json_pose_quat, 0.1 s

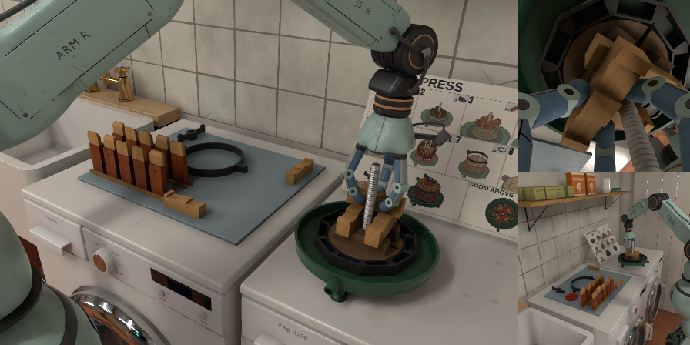R 504 -308 133, -10 0 -99, -99 0 10, 32, tips 0 -21 148, 22 14 147, -22 14 147. Base. Camera -161 -502 523, 74 49 -46, 55 -83 1
{"arm": {"position": [0.504, -0.308, 0.133], "rotation": [0.035, 0.707, -0.706, -0.037], "gripper": 0.032, "thumb": [0.000, -0.021, 0.148], "index": [0.022, 0.014, 0.147], "middle": [-0.022, 0.014, 0.147]}, "base": [0.000, 0.000, 0.000]}

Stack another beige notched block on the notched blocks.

{"arm": {"position": [0.502, -0.308, 0.132], "rotation": [0.016, 0.707, -0.706, -0.017], "gripper": 0.017, "thumb": [0.000, -0.008, 0.143], "index": [0.018, 0.005, 0.144], "middle": [-0.018, 0.006, 0.144]}}
